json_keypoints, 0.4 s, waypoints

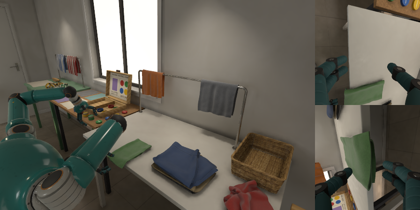R 413 39 24, 87 0 -49, -49 1 -87, 60, tips 0 -39 146, 12 38 147, -12 38 147. L 483 343 182, 42 1 -91, 91 0 42, 79, tips 0 49 145, 12 -48 146, -12 -48 146. Base. Camera -14 -706 695, 70 61 -36, 66 -75 0
{"right": {"points": [308.2, 38.4, 83.3, 432.3, 38.5, 58.9, 392.9, 39.4, -10.6], "thumb": [0.0, -39.1, 145.6], "index": [11.5, 38.0, 146.7], "middle": [-11.5, 37.8, 146.8]}, "left": {"points": [432.1, 341.7, 290.9, 527.7, 342.4, 202.9, 437.4, 342.7, 161.2], "thumb": [0.0, 48.8, 145.4], "index": [11.5, -47.8, 146.4], "middle": [-11.5, -47.7, 146.3]}, "base": [0.0, 0.0, 0.000]}

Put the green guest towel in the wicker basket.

{"right": {"points": [349.9, 39.2, 68.0, 476.4, 39.1, 47.5, 431.8, 40.1, -30.5], "thumb": [0.0, -43.1, 145.7], "index": [11.5, 41.8, 146.8], "middle": [-11.5, 41.6, 146.8]}, "left": {"points": [432.1, 341.8, 291.0, 528.1, 342.4, 203.2, 436.9, 342.7, 161.0], "thumb": [0.0, 49.5, 145.4], "index": [11.5, -48.2, 146.4], "middle": [-11.5, -48.1, 146.3]}, "base": [0.3, 0.0, 0.000]}
